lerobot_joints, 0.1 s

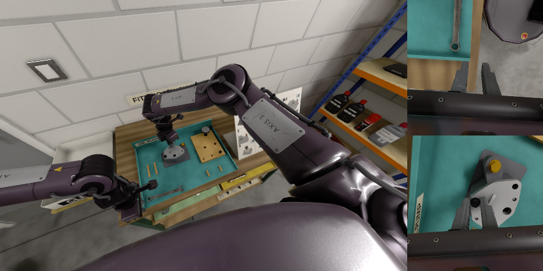R joints 96 -9 -129 56 -58 26 -140, 557 30 890, -1 0 -100, -85 -52 0, 16. L joints 98 49 -124 135 -66 -16 -94, 293 180 898, 0 0 -100, -100 -9 0, 20. Torso joints 779. Base. Camera 128 -19 1482, 58 -18 -79, -29 -96 0
{"right_j1.pos": 95.8, "right_j2.pos": -9.2, "right_j3.pos": -129.3, "right_j4.pos": 56.3, "right_j5.pos": -57.6, "right_j6.pos": 26.2, "right_j7.pos": -140.3, "right_grip.pos": 15, "left_j1.pos": 98.0, "left_j2.pos": 49.0, "left_j3.pos": -123.9, "left_j4.pos": 135.0, "left_j5.pos": -66.0, "left_j6.pos": -15.6, "left_j7.pos": -93.8, "left_grip.pos": 18, "t1.pos": 778.8, "forward.pos": 0.0, "left.pos": 0.0, "turn_left.pos": 0.0}

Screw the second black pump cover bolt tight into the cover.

{"right_j1.pos": 95.8, "right_j2.pos": -9.3, "right_j3.pos": -129.3, "right_j4.pos": 56.2, "right_j5.pos": -57.7, "right_j6.pos": 26.2, "right_j7.pos": -140.3, "right_grip.pos": 0, "left_j1.pos": 97.9, "left_j2.pos": 49.0, "left_j3.pos": -123.9, "left_j4.pos": 135.0, "left_j5.pos": -65.9, "left_j6.pos": -15.6, "left_j7.pos": -93.8, "left_grip.pos": 18, "t1.pos": 778.8, "forward.pos": 0.0, "left.pos": 0.0, "turn_left.pos": 0.0}
